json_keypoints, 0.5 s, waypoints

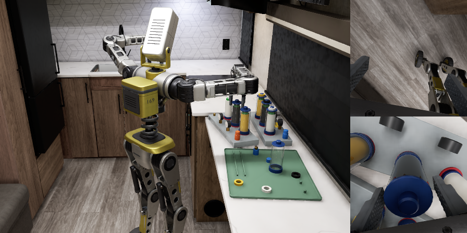R 490 -179 170, 0 0 -100, -9 100 0, 69. L 359 395 296, 0 0 -100, 0 -100 0, 110. Base. Camera -1020 -1314 862, 62 69 -38, 74 -67 -1
{"right": {"points": [489.6, -179.7, 289.9, 494.0, -223.7, 169.8, 486.2, -134.9, 170.0]}, "left": {"points": [358.7, 395.3, 415.6, 358.8, 330.4, 295.6, 358.7, 460.4, 295.7]}, "base": [0.0, 0.0, 0.000]}

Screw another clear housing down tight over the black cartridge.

{"right": {"points": [489.8, -179.5, 290.1, 491.0, -217.3, 170.0, 489.6, -141.2, 170.2]}, "left": {"points": [358.8, 395.3, 415.4, 358.8, 330.4, 295.4, 358.8, 460.4, 295.5]}}
